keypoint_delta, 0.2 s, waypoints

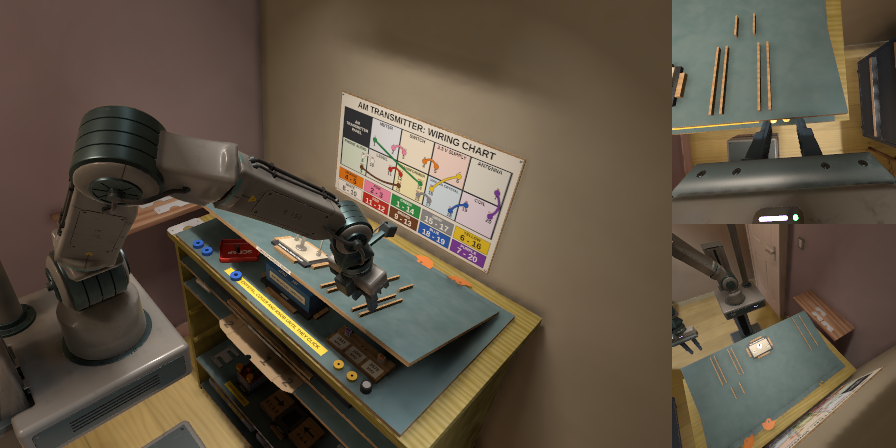R 99 622 662, 24 94 24, 70 0 -71, 33. Base. Camera 1700, 4 56 83, 100 -7 0

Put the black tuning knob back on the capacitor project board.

R504520462499500497499500497 B500500500
